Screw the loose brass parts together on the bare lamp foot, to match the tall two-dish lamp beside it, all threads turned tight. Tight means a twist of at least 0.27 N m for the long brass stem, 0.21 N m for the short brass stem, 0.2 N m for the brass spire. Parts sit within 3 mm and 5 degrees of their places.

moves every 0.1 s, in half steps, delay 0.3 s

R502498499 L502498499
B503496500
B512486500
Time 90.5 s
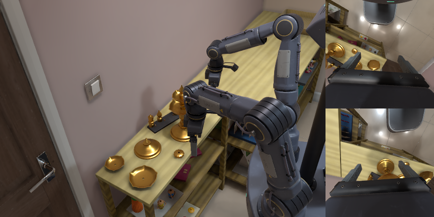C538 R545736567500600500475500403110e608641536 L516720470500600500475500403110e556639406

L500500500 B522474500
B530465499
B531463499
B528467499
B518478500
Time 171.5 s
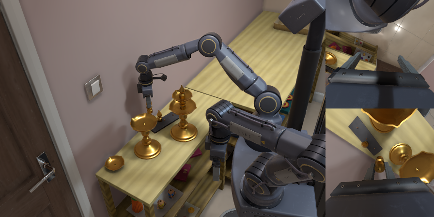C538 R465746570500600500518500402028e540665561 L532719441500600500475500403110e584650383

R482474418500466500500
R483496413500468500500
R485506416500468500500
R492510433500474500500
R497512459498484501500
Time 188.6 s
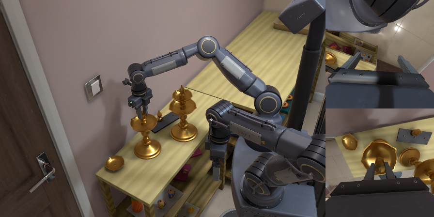C538 R460743541501600500577500563028e535669558 L532719440500600500475500403110e584650383

R503500501500612500500
R503500501500612500500
R503500501500614500500
R503500501502612499500
R503500501502616499500
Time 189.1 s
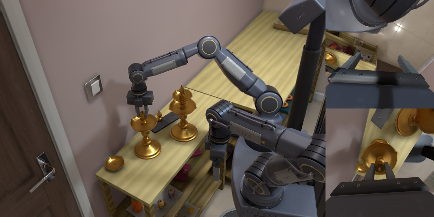C538 R460743541500600500594500465028e536666554 L532719440500600500475500403110e584650383

R503500501500614500500
R504500499502612499500
R504500499502612499500
R504500499500614500500
R503500498500614500500
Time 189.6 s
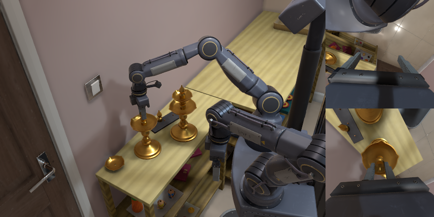C538 R460743541500600500527500404028e536664549 L532719440500600500475500403110e584650383

R503500498499614498500
R503500498499614498500
R503500498500612500500
R503500498499614498500
R503500498499614498500
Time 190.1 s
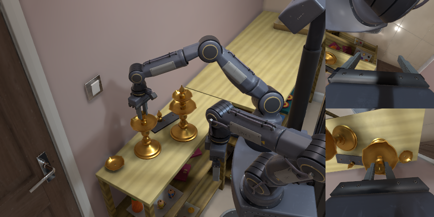C538 R460743541500600500423500436028e536662541 L532719440500600500475500403110e584650383

R503500498500610500500
R503500498499610498500
R503500498499612498500
R503500498500614500500
R502500499500612500500
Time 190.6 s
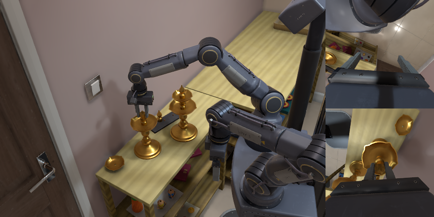C538 R460743541500600500406500533028e535661534 L532719440500600500475500403110e584650383

R502500499500614500500
R502500499500608500500
R502500499498566501500
hold
hold
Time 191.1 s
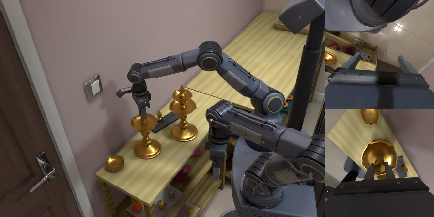C538 R460743541500600500481500598028e534662526 L532719440500600500475500403110e584650383

hold
R502500499500500500512
hold
hold
hold
hold
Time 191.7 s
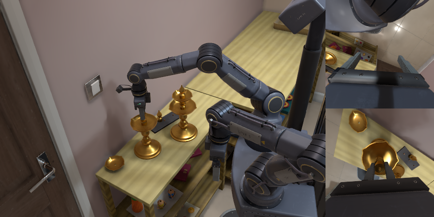C538 R460743541500600500501500600028e534662526 L532719440500600500475500403110e584650383

hold
R503498501500476500500
R503498501498430501500
R501498502498398501500
R502498503500390500500
R503498501500390500500
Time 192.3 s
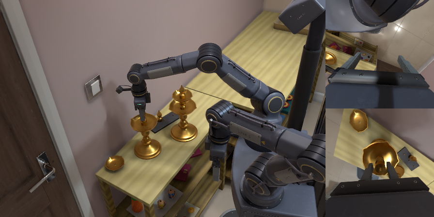C538 R460743541500600500494500600040e534662526 L532719440500600500475500403110e584650383

R503498501500386500500
R503498501500388500500
R503500501500386500500
R503498501500386500500e502504535
R501498502500390500500
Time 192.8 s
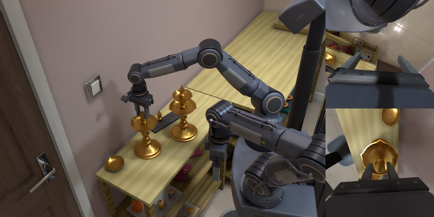C538 R460743541500600500409500541040e535661535 L532719440500600500475500403110e584650383

R501498502500388500500
R502500499500388500500
R503500498500388500500
R503498501499388498500
R503498501499388498500
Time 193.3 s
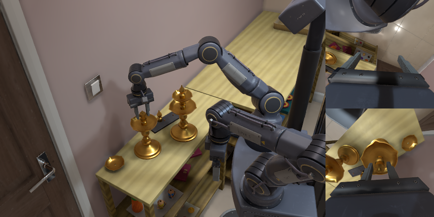C538 R460743541500600501419500441040e536662542 L532719440500600500475500403110e584650383

R501498502498386501500
R503500501498386501500
R503498501500390500500
R502498499500390500500
R503498501500388500500
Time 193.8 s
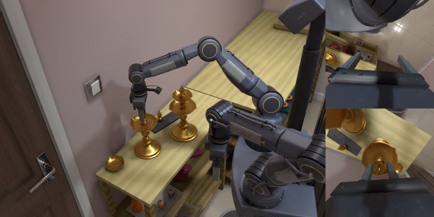C538 R460743541500600500510500401040e536664549 L532719440500600500475500403110e584650383

R503500501500386500500
R503500501500388500500
R502498499500386500500
R502498499500388500500
R503500501498388501500
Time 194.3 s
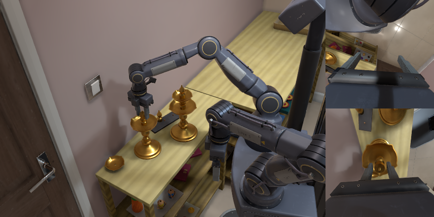C538 R460743541500600500585500448040e536666553 L532719440500600500475500403110e584650383

R503500501498388501500
R503498501500388500500
R502498499501388502500
R500498500501410502500
R503498501500454500500
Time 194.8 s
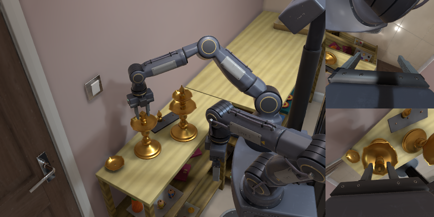C538 R460743541500600500583500556040e535670559 L532719440500600500475500403110e584650383

hold
hold
hold
R502500499500502500460
hold
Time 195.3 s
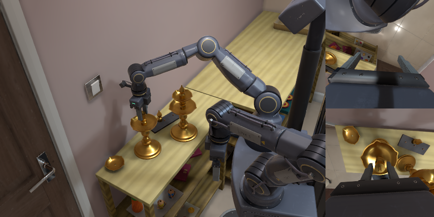C538 R460743541500600500544500590040e535671561 L532719440500600500475500403110e584650383

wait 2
R502498499
hold
R502498499498524501500
R502498499498568501500
R502498499500602500500
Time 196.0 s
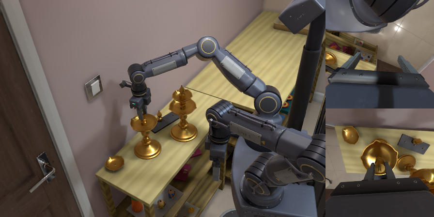C538 R460743541500600500545500589028e535671561 L532719441500600500475500403110e584650383

R502498499500614500500e501492487
R502498499500612500500
R502498499500614500500
R503498501501614502500
R503498501501612502500
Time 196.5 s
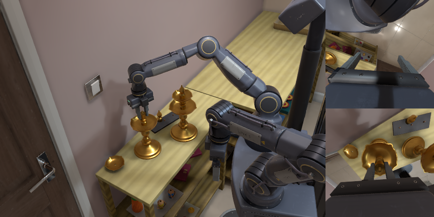C538 R460743541500600500593500536028e535669558 L532719440500600500475500403110e584650383

R503498501500612500500
R503498501500614500500
R503498501500614500500
R503498501502612499500
R503498501502614499500
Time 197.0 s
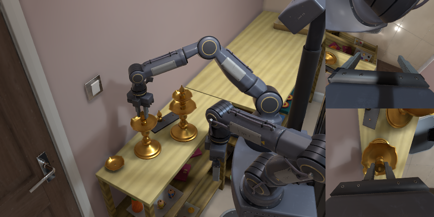C538 R460743541500600500584500446028e536666553 L532719440500600500475500403110e584651383

R503498501500614500500
R503498501502614499500
R503498501502614499500
R504498499500614500500
R504498499500612500500
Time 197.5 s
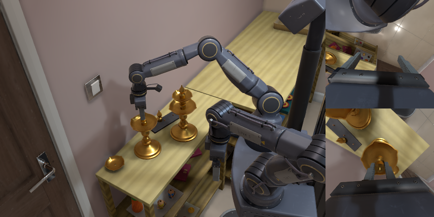C538 R460743541500600500497500400028e536664547 L532719440500600500475500403110e584651383

R504498499502612499500
R504498499499614498500
R503498498499614498500
R503498498499612498500
R503498498499612498500
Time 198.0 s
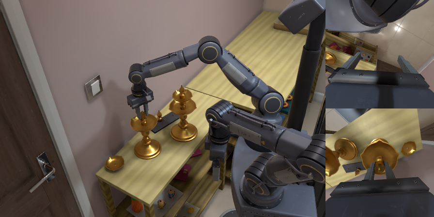C538 R460743541499600500407500462028e536661539 L532719440500600500475500403110e584651383

R503498498499614498500
R502498499499614498500
R502498499499614498500
R502498499499614498500e494504480
R502500499499614498500
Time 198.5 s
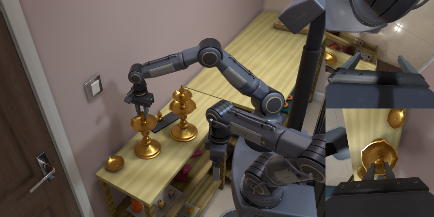C538 R460743541500600500415500552028e535661533 L532719440500600500475500403110e584651383

R502498499500590500500
R502498499500546500500
hold
hold
R502498499500500500512
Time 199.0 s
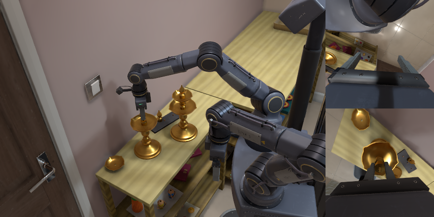C538 R460743541500600500499500600028e534662526 L532719440500600500475500403110e584650383

hold
hold
hold
hold
hold
R504500502500492500500
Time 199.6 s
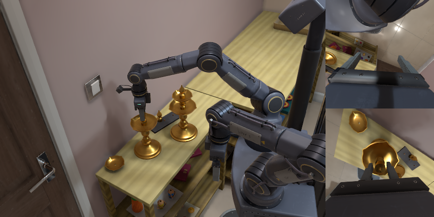C538 R460743541500600500501500600040e534662526 L532719440500600500475500403110e584650383

R504500502500452500500
R501498502500412500500
R501498502500392500500
R503498501499386498500
R503498501499386498500
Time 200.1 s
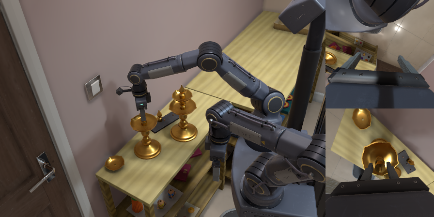C538 R460743541500600501469499595040e534661529 L532719440500600500475500403110e584650383

R501498502498388501500
R503500501498386501500
R503498501500388500500
R503498501500388500500
R503498501500388500500
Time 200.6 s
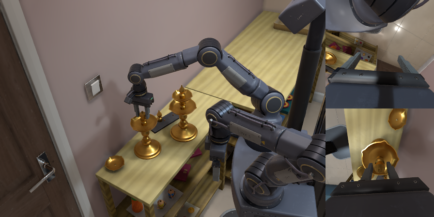C538 R460743541500600500402500520040e535661536 L532719440500600500475500403110e584650383

R503500501500388500500
R503498501500386500500
R503498501500388500500
R502498499500388500500
R501500502500390500500
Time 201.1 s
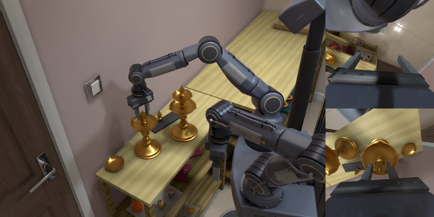C538 R460743541500600500433500426040e536662543 L532719440500600500475500403110e584650383

R501498502500386500500
R503498501500388500500
R503498501500388500500
R503498501500386500500
R502500499500388500500
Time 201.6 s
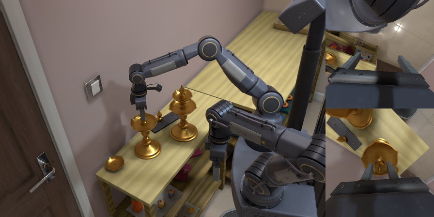C538 R460743541500600500529500404040e536664549 L532719440500600500475500403110e584650383

R502500499500386500500
R503498501500388500500
R503498501500386500500
R502500499500386500500
R502500499500388500500
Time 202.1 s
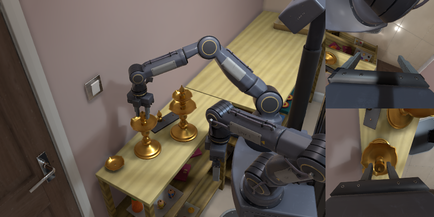C538 R460743541500600500597500477040e536667555 L532719440500600500475500403110e584650383

R503498501500388500500
R503498501500388500500e498520523
R501498502500396500500
R501498502498436501500
R503498501500476500500
